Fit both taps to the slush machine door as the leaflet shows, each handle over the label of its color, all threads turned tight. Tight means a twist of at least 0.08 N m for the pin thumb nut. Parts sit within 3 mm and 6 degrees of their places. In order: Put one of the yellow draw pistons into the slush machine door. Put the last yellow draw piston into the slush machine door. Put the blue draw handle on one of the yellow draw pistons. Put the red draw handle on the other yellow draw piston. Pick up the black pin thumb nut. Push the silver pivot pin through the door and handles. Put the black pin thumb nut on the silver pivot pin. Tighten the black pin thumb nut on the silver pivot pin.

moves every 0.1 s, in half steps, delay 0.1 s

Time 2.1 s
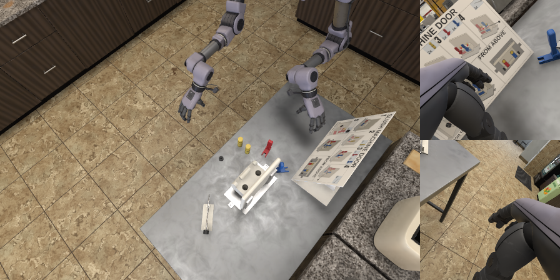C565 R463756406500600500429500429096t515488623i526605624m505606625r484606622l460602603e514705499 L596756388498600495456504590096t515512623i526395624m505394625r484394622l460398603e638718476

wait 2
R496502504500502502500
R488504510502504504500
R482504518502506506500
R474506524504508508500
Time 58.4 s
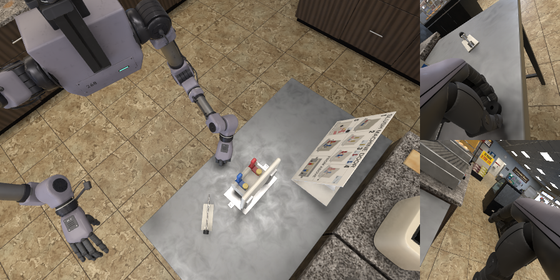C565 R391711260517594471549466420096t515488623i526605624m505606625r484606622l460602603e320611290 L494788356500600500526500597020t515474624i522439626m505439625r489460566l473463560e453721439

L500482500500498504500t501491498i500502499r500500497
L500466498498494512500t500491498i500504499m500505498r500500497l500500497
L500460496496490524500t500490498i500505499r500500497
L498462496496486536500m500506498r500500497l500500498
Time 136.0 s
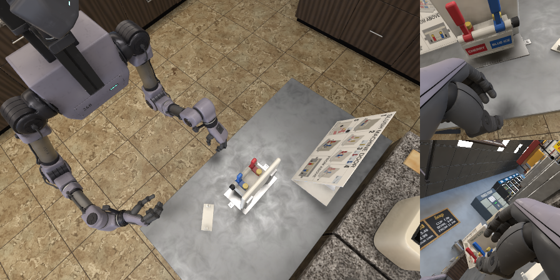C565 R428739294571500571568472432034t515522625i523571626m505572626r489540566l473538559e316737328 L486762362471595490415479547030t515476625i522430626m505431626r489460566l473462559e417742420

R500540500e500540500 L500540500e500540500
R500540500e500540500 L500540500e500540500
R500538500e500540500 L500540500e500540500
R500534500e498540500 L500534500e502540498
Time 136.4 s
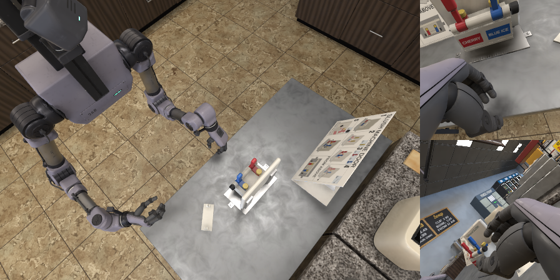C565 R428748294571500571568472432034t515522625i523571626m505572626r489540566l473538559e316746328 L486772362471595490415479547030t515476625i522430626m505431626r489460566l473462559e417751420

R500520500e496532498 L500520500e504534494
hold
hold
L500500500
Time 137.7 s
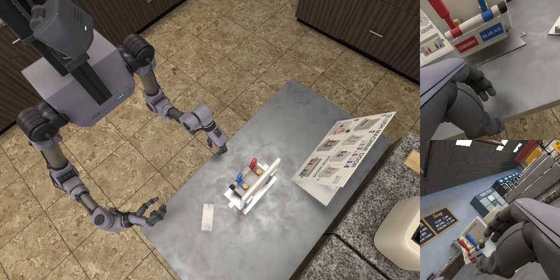C565 R428751294571500571568472432034t515522625i523571626m505572626r489540566l473538559e316752328 L487777364490599488421500561042t515482625i523424626m505424626r489460566l473462559e410758427

L502508512490522470500
L504508510492518476500t500503500
L502508508494514480500i500499500
L502508506496510486500
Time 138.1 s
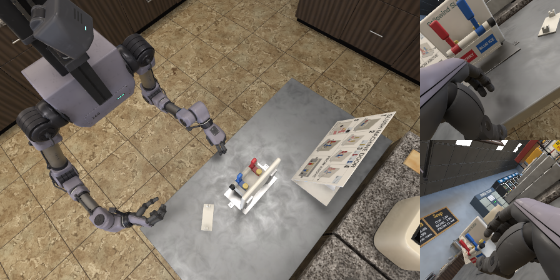C565 R428751294571500571568472432034t515522625i523571626m505572626r489540566l473538559e316752328 L489779366510598481435521573059t515490624i524416625m505416625r489460566l473462559e405756439

L502506504496506490500
hold
hold
hold
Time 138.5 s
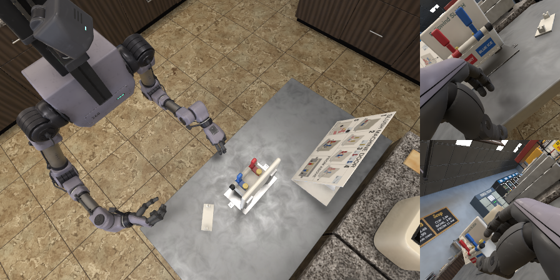C565 R428751294571500571568472432034t515522625i523571626m505572626r489540566l473538559e316752328 L489780367517596478441528576060t515491625i524416625m505415625r489460566l473462559e404756444

L500500500500502500500
Li500499500
Lt516493501i501490499m500496501r500500501
Lt543469493i503472494m500479502r500500518l500501506
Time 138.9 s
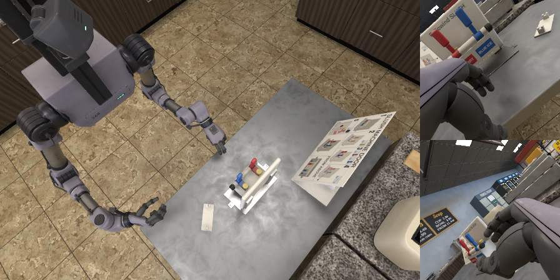C565 R428751294571500571568472432034t515522625i523571626m505572626r489540566l473538559e316752328 L490780367517596478442528577061t515491625i524415625m505415625r489460566l473462559e405756444

Lt555445477i504457485m500457495r499477546l499493528
Lt538428460i505454475m500447485r494426548l492457544
Lt500431456i504468478m500458481r491399515l484421524
Lt486456470i502485487r492418487l484422497
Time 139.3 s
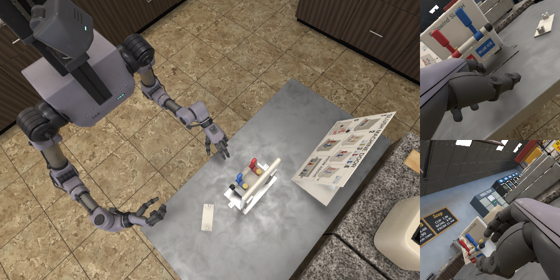C565 R428751294571500571568472432034t515522625i523571626m505572626r489540566l473538559e316752328 L489780367517596478442528577048t576430597i529367607m505366618r486418621l470443599e405756444

Lt485480487i501494494m500490491
Lt493495497m500492492r499489490
R502502500 Lt495496498r500496496
R514504502492500496500
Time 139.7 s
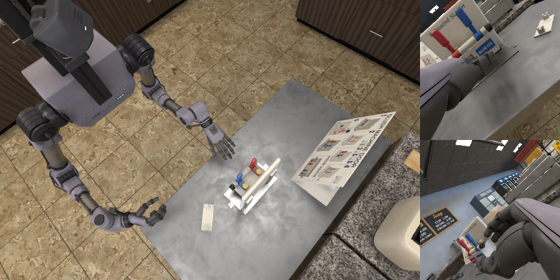C565 R428751294571500571568472432034t515522625i523571626m505572626r489540566l473538559e316752328 L489780367517596478442528577031t559398576i530357597m505349604r480357599l456378586e405756444

R530508502484498492500
R546514502472498486500
R556516504462498480500 L502502498
R560516505454496476500 L508514490498500498500
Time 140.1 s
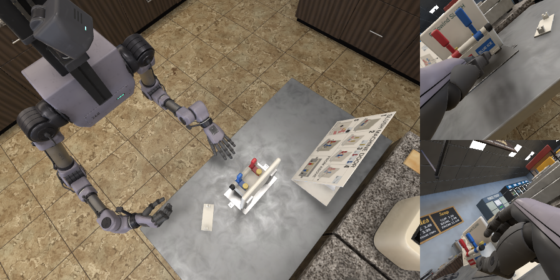C565 R436754294570505571566457438034t515522625i523571626m505572626r489540566l473538559e324754328 L489780367517596478442528577029t556396574i530357597m505347602r480355598l456378585e405756444

R562518505446496474500 L514528480494500496500
R560516503442496472500 L516536474492500494500
R558516504442496472500 L518540474492500494500
R556516504444496472500 L518538474490500494500
